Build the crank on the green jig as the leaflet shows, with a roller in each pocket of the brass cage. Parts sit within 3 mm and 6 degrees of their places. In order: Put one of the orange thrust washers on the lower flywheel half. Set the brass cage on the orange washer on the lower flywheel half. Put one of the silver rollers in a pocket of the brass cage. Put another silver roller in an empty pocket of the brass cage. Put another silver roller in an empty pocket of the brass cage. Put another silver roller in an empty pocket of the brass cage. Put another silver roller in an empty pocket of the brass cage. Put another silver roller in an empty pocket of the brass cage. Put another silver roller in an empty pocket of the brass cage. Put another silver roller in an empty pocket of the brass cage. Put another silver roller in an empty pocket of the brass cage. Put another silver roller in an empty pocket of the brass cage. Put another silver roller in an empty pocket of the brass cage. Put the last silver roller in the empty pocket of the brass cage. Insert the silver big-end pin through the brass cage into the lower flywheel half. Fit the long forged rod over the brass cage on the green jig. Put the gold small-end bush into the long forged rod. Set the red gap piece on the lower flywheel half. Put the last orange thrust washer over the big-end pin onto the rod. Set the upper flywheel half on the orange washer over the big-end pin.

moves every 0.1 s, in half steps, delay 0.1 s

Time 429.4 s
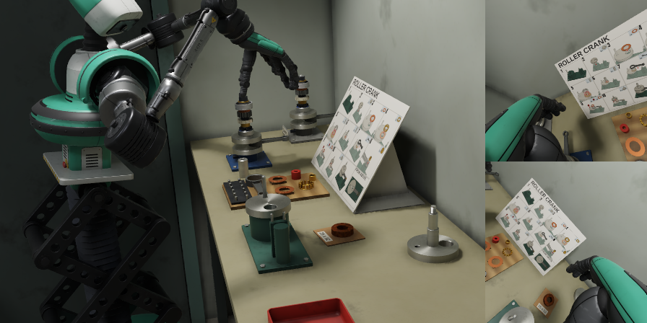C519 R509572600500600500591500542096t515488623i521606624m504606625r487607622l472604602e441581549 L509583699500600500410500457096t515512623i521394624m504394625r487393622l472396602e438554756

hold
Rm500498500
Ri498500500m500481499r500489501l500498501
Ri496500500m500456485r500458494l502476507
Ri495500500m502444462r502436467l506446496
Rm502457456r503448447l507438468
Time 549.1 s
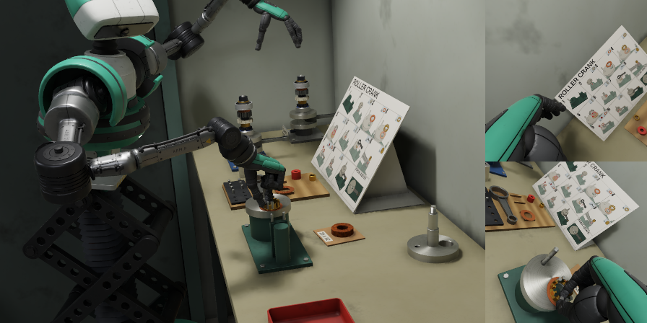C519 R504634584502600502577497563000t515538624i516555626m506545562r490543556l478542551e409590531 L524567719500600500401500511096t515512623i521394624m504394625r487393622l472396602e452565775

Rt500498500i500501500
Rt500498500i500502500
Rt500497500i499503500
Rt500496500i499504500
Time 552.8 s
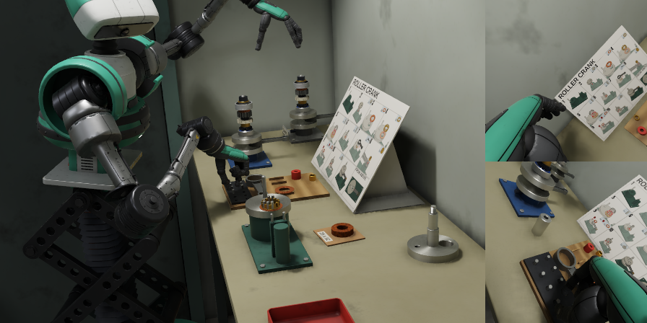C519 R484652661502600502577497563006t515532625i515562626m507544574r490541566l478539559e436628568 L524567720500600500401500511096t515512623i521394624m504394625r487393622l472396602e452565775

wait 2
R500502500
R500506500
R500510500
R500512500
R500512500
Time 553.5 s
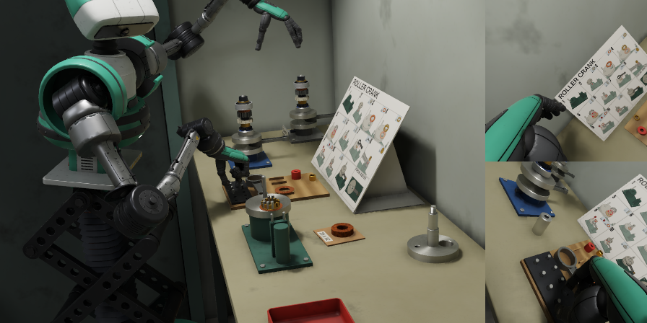C519 R484654661502600502577497563006t515532625i515562626m507544574r490541566l478539559e435628567 L524567720500600500401500511096t515512623i521394624m504394625r487393622l472396602e452565775

R500512500
R500512500
R499510498
R500500500
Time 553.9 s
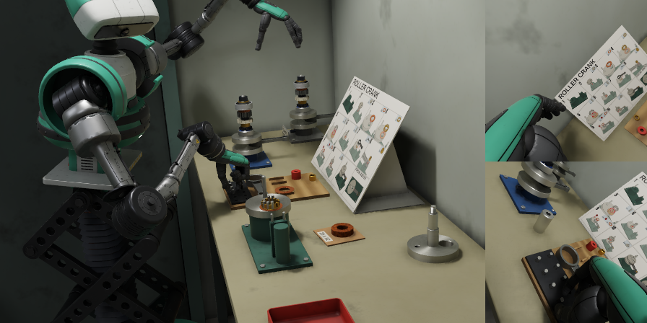C519 R484656661502600502577497563006t515532624i515562626m507544574r490541566l478539559e434629567 L524567719500600500401500511096t515512623i521394624m504394625r487393622l472396602e452565775

hold
hold
hold
R499500498
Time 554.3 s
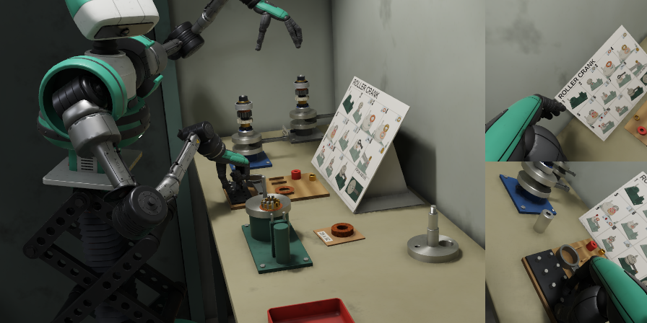C519 R484655661502600502577497563006t515532625i515562626m507544574r490541566l478539559e434629568 L524567720500600500401500511096t515512623i521394624m504394625r487393622l472396602e452565775

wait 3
R500498500
Rt500499500
hold
hold
Rt500504500i501495500
Rt500505500i501494500
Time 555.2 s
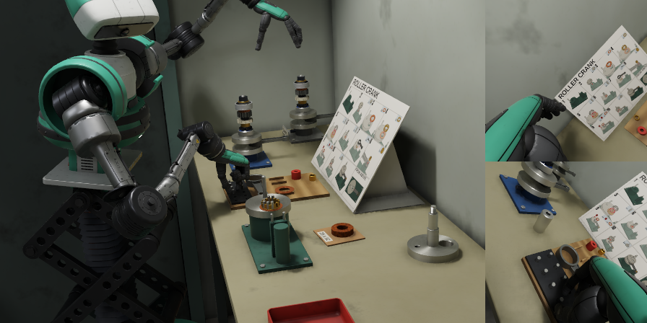C519 R484655661502600502577497563006t515531624i515562626m507544574r490541566l478539559e434629567 L524567719500600500401500511096t515512623i521394624m504394625r487393622l472396602e452565775

R497500500t500505500i501494500
Rt500505500i501494500
Rt500505500i501494500
Rt500502499i500496498
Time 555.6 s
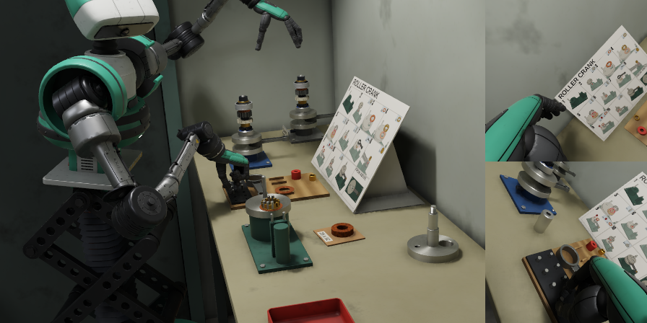C519 R484655661502600502577497563000t515537625i516556627m507544574r490541566l478539559e434629567 L524567719500600500401500511096t515512623i521394624m504394625r487393622l472396602e452565775

R500500500t501506498i501492497m500500499r500500498l501500499
Rt501510496i501492496m500500497r500500497l501500497
R500500500
R499496498m500500497r500500497
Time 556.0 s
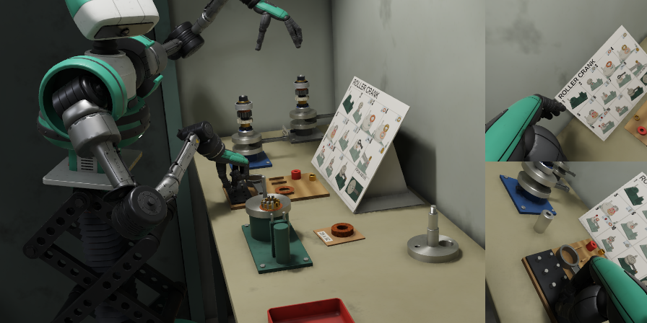C519 R484655661502600502577497563000t515536624i516554626m507544572r490541564l479540557e434629567 L524567720500600500401500511096t515512623i521394624m504394625r487393622l472396602e452565775

R500490500t502508498m500500497r500500497l500500498
R500486500m500500497l500500498
R502482499m500500497r500500497l500501498
R504472489
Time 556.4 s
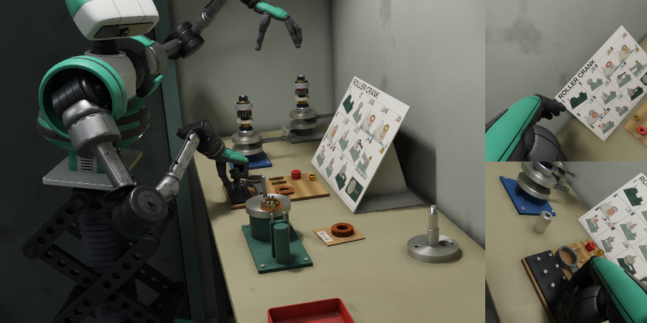C519 R484654661502600502577497563000t515537624i516555625m507544569r490541561l479540555e435628567 L524567719500600500401500511096t515512623i521394624m504394625r487393622l472396602e452565775

R509460475t501508497m500500497r500501497l500501498
R515450458
R524444440
R529438427m500500497r500501498l500501498
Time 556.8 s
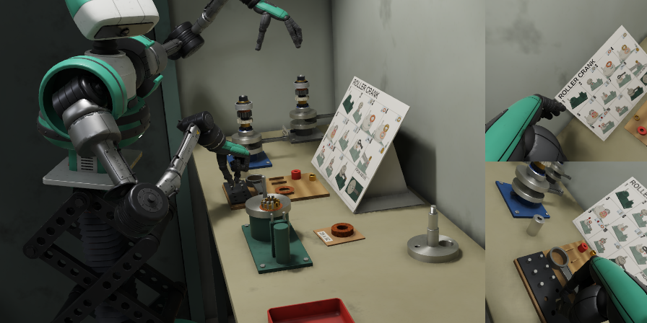C519 R486645655502600502577497563000t515537624i516555625m507544566r490541558l478541553e436624562 L524567720500600500401500511096t515512623i521394624m504394625r487393622l472396602e452565775

R530438418
R532438414
R534442413m500501499r499501499
R535444412
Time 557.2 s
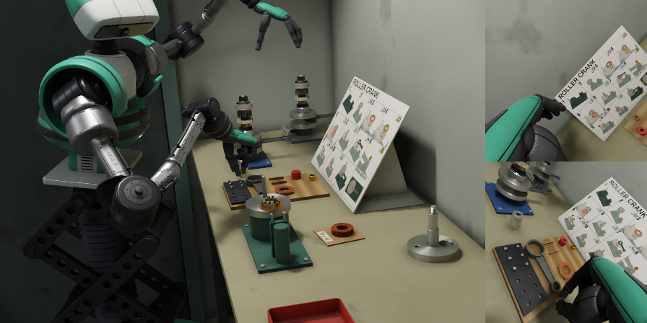C519 R492633639502600502577497563000t515537624i516555625m507544563r490542556l478542551e434615551 L524567719500600500401500511096t515512623i521394624m504394625r487393622l472396602e452565775

R537448410
R537452408
R539458406
R537462405
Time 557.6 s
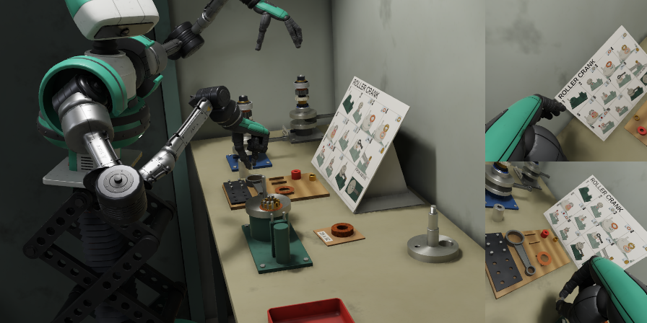C519 R500622620502600502577497563000t515537624i516555625m507545563r490543556l478542551e429606542 L524567719500600500401500511096t515512623i521394624m504394625r487393622l472396602e452565775

R538472402
R539486401
R537506405
R529534424
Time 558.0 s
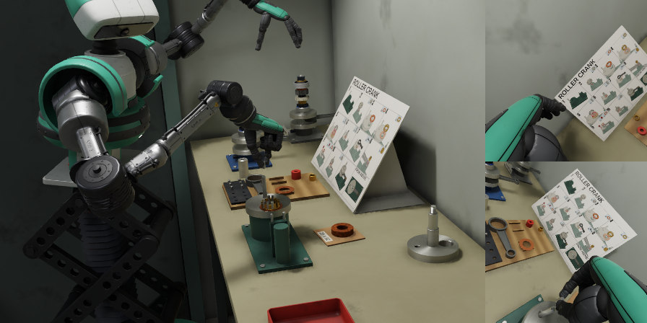C519 R507618600502600503577497563000t515537624i516555625m507545563r490543556l478542551e424600537 L524567719500600500401500511096t515512623i521394624m504394625r487393622l472396602e452565775

R521552446
R511554471
R505542486
R500524497
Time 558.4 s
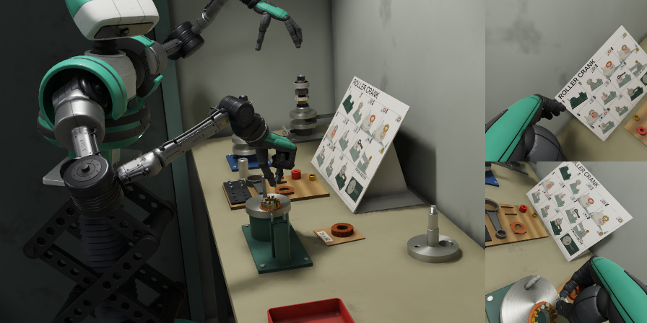C519 R511627590502600503577497563000t515537624i516555625m507545563r490543556l478542551e420601537 L524567719500600500401500511096t515512623i521394624m504394625r487393622l472396602e452565775

hold
hold
hold
hold
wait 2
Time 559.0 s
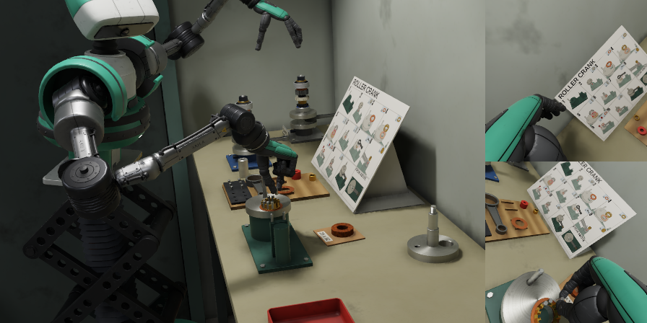C519 R511629590502600502577497563000t515537624i516555625m507545563r490543556l478542551e419601537 L524567719500600500401500511096t515512623i521394624m504394625r487393622l472396602e452565775

hold
R499504498
R499508498
R499512498
R500512500
R500512500
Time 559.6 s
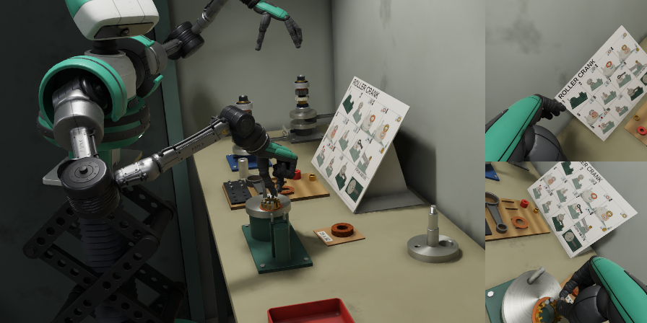C519 R511631590502600502577497563000t515537624i516555625m507545563r490543556l478542551e419601537 L524567719500600500401500511096t515512623i521394624m504394625r487393622l472396602e452565775

hold
R498504501
R498506501
R498510501
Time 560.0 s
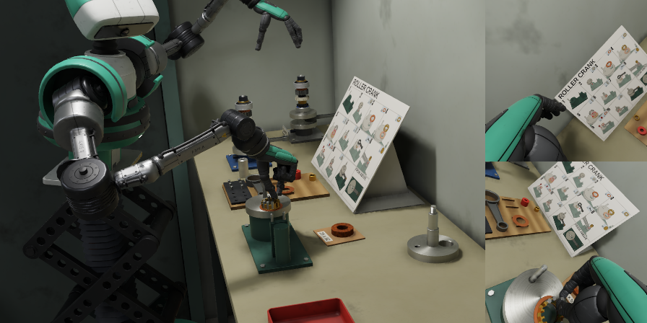C519 R511632590502600502577497563000t515537624i516555625m507545563r490543556l478542551e418602537 L524567719500600500401500511096t515512623i521394624m504394625r487393622l472396602e452565775

R500512500
R500510500
R500506500
R500500500
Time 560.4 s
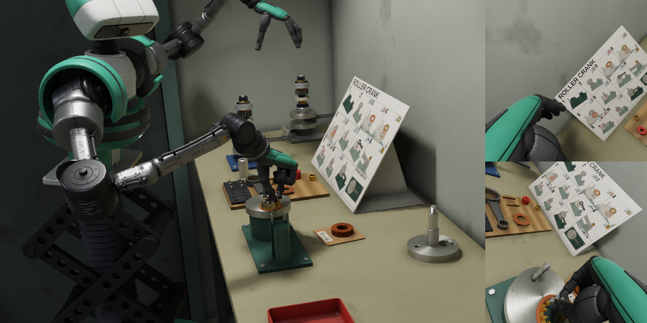C519 R511634590502600502577497563000t515538624i516555625m507545563r490543556l478542551e418602537 L524567719500600500401500511096t515512623i521394624m504394625r487393622l472396602e452565775

hold
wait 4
Rt501507498
Rt501503499i501496499
Rt500499500i500501500
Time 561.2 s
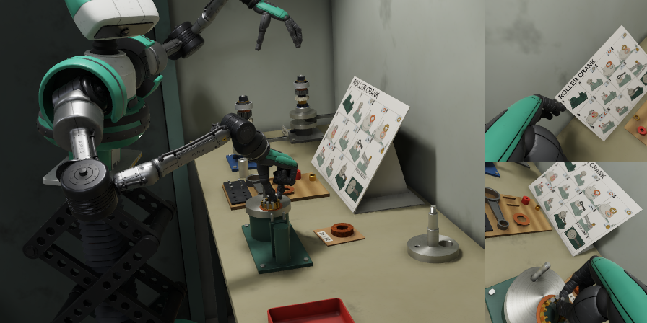C519 R511634590502600502577497563000t515537624i516555625m507545563r490543556l478542551e418602537 L524567719500600500401500511096t515512623i521394624m504394625r487393622l472396602e452565775

Rt500499500
Rt500498500i500502500
Rt500498500i499502500
Rt500496500i499504500
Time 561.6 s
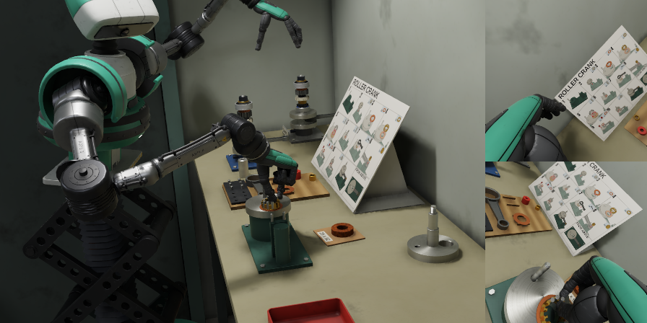C519 R511634590502600502577497563000t515535624i516557626m507545563r490543556l478542551e418602537 L524567719500600500401500511096t515512623i521394624m504394625r487393622l472396602e452565775

Rt500497500i499505500m500500502r500499501l500499501
Rr500497503l500500503
Rm500499507r500498506l501498505
Rm500497506r500499504l500499503
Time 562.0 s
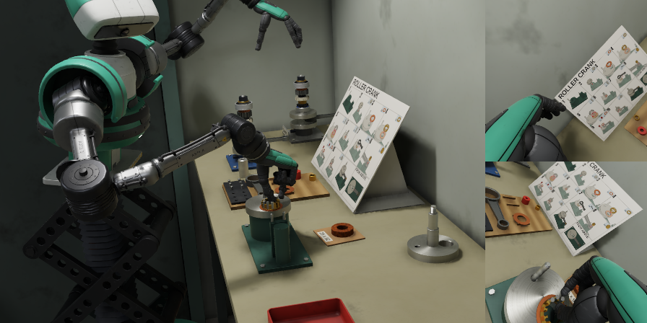C519 R511634590502600502577497563006t515532624i515561626m507545565r490541558l478541553e418602537 L524567719500600500401500511096t515512623i521394624m504394625r487393622l472396602e452565775

R498498501m499499507r500500503l501498505
Rm499500505r500500502
R500480500l501499503
R498458501m500500502r500500502l500500502
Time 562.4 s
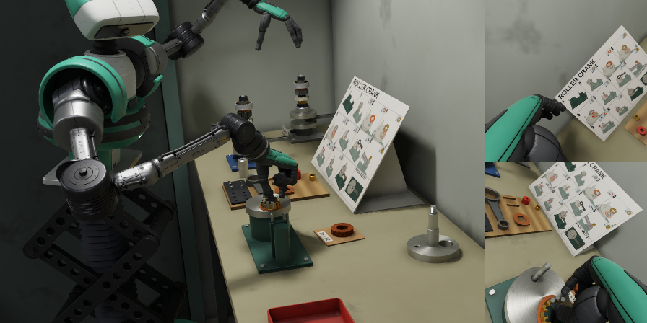C519 R511634590502600502577497563006t515532624i515562626m506543573r490540563l479539558e418602537 L524567719500600500401500511096t515512623i521394624m504394625r487393622l472396602e452565775

R494434518500502500500r500500502
R488426543500504500500m500500501r500500502
R483440572500506500500r500500502
R476468592500506500500l501500500
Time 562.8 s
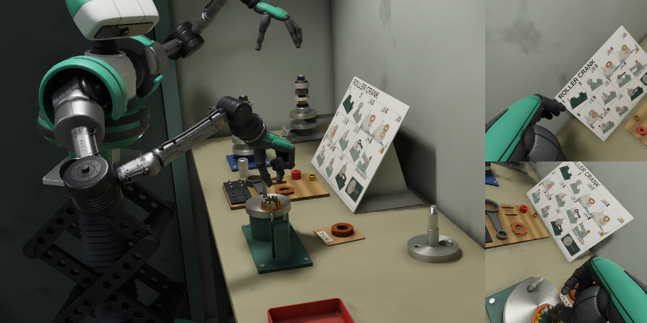C519 R509621596503600502579497562005t515532624i515562626m506543574r490540565l478539560e423601538 L524567719500600500401500511096t515512623i521394624m504394625r487393622l472396602e452565775

R471498606500506500500
R471516609500506500500
R471528606500506500500
R470536605500506500500
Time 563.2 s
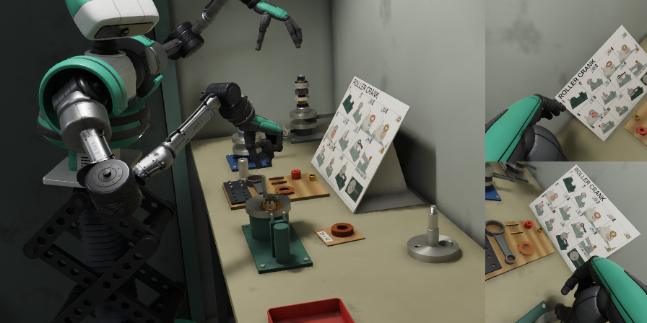C519 R504622617502600502581497558006t515532624i515562626m506543574r490540566l479539560e432608545 L524567719500600500401500511096t515512623i521394624m504394625r487393622l472396602e452565775

R472542603500506500500
R473544602500506500500
R474548599500506500500
R474552597502506499500
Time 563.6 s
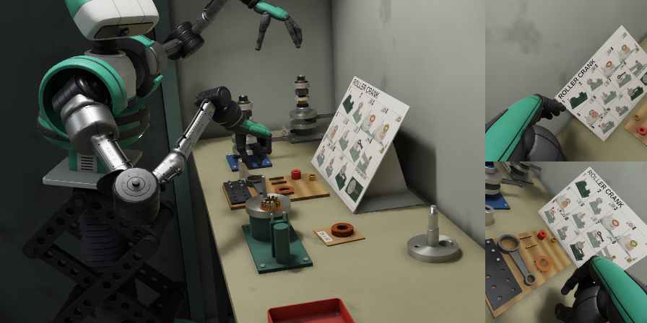C519 R498630638502600501584497554006t515532624i515562626m506543574r490540566l479539560e440617557 L524567719500600500401500511096t515512623i521394624m504394625r487393622l472396602e452565775

R474556597502506499500
R474558594500506500500
R475558588500506500500
R478556578502506499500
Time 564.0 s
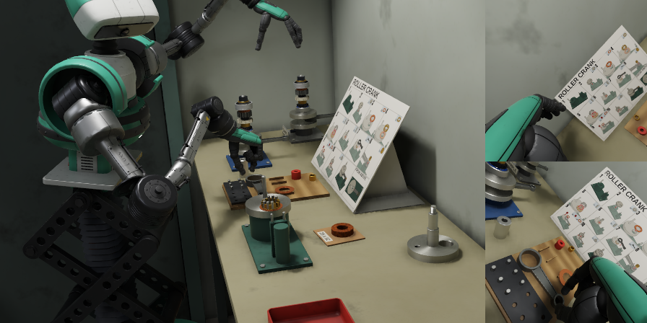C519 R493642657502600501586498551006t515532624i515562626m506543574r490540566l479539560e443625571 L524567719500600500401500511096t515512623i521394624m504394625r487393622l472396602e452565775

R482550562
R489542541
R493526521
R498512507500500500500
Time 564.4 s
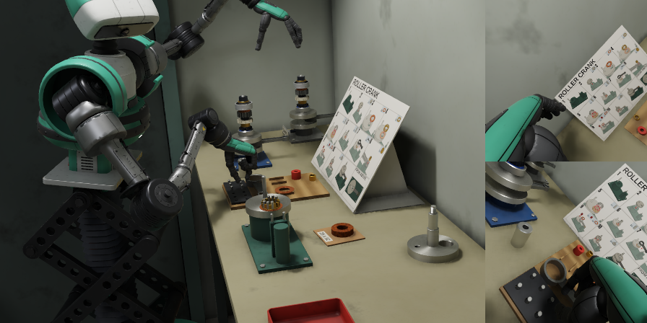C519 R491652668503600502587497549006t515532624i515562626m506543574r490540566l479539560e442629578 L524567720500600500401500511096t515512623i521394624m504394625r487393622l472396602e452565775

hold
hold
hold
R500498500
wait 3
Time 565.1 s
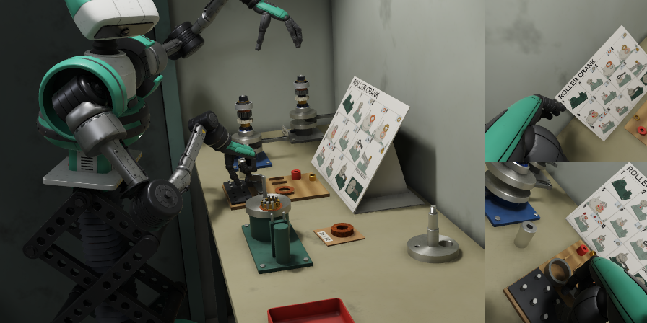C519 R490652669503600502587497549006t515532624i515562626m506543574r490540566l479539560e442630578 L524567720500600500401500511096t515512623i521394624m504394625r487393622l472396602e452565775

R499502498
R499508498
R498512501
R500512500
R500512500
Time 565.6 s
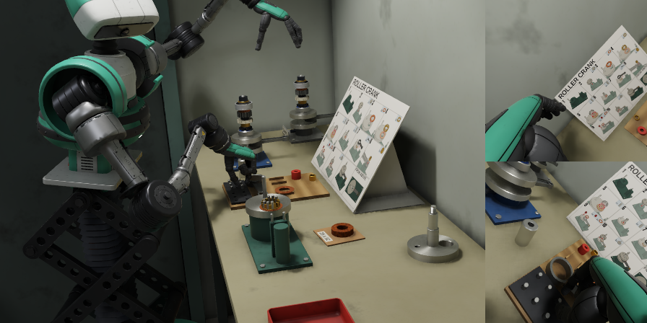C519 R490654669503600502587497549006t515532624i515562626m506543574r490540566l479539560e441630578 L524567719500600500401500511096t515512623i521394624m504394625r487393622l472396602e452565775

R500512500
R500512500
R500508500
R500500500
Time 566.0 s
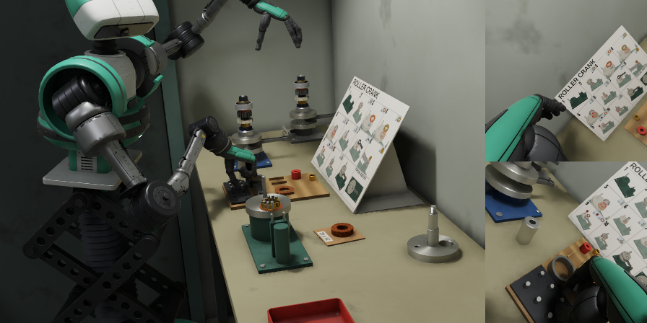C519 R490656669503600502587497549006t515532624i515562626m506543574r490540566l479539560e441630578 L524567719500600500401500511096t515512623i521394624m504394625r487393622l472396602e452565775

hold
Rt501499501
hold
R499500498
hold
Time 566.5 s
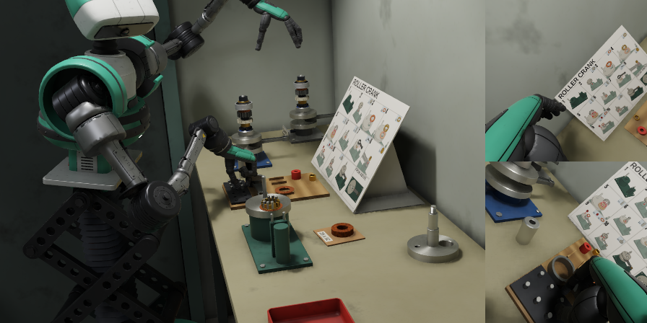C519 R490656669503600501587497549005t515532624i515562626m506543574r490540566l479539560e441630578 L524567719500600500401500511096t515512623i521394624m504394625r487393622l472396602e452565775

hold
R500500500
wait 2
Rt500505500i501494500
hold
R498500501t500506500i501494500
Rt500506500i501494500
